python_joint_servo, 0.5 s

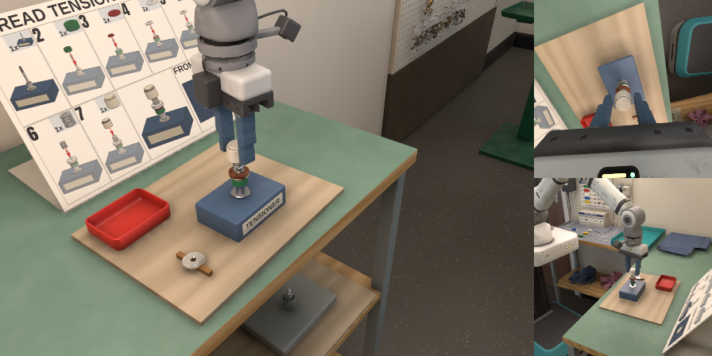R joints 0 45 78 0 57 91, 701 0 121, 0 0 -100, -100 1 0, 35. Torso joints 490. Camera 235 309 457, 65 -50 -57, -63 -78 -4
arm.servo_j([0.001, 0.791, 1.357, 0.004, 0.998, 1.581])
arm.gripper.move(0.035)
torso.move(0.490)

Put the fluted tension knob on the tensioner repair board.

arm.servo_j([0.000, 0.790, 1.360, 0.001, 0.996, 2.700])
